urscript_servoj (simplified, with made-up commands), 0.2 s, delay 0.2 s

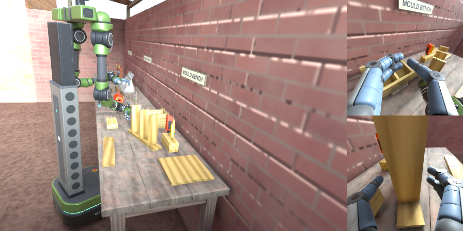R joints -43 -9 74 -80 -94 -148, 330 -261 140, -10 -98 -17, -99 11 0, 94, tips 0 -56 145, 12 55 147, -12 55 147. L joints -1 -14 117 85 -101 18, 418 -11 363, 49 -86 -16, -87 -49 0, 7, tips 0 12 145, 12 -12 147, -12 -12 147. Torso joints 749. Base. Camera -636 -1697 745, 67 68 -31, 73 -68 8
right: servoj([-0.7441, -0.1547, 1.2971, -1.3924, -1.6479, -2.5903])
right: rq_move(65)
right: set_thumb([0.000, -0.056, 0.145])
right: set_index([0.012, 0.055, 0.147])
right: set_middle([-0.012, 0.055, 0.147])
left: servoj([-0.0175, -0.2369, 2.0417, 1.4881, -1.7671, 0.3201])
left: rq_move(240)
left: set_thumb([0.000, 0.012, 0.145])
left: set_index([0.012, -0.012, 0.147])
left: set_middle([-0.012, -0.012, 0.147])
set_torso([0.749])
set_base([0.000, 0.000, 0.0000])

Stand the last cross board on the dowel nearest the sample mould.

right: servoj([-0.5398, -0.0333, 1.3794, -1.4017, -1.6419, -2.6908])
right: rq_move(64)
right: set_thumb([0.000, -0.057, 0.146])
left: servoj([-0.0302, -0.2556, 2.0940, 1.3839, -1.7648, 0.4715])
left: rq_move(238)
left: set_thumb([0.000, 0.013, 0.145])
left: set_index([0.012, -0.012, 0.146])
set_base([0.000, 0.000, 0.0002])
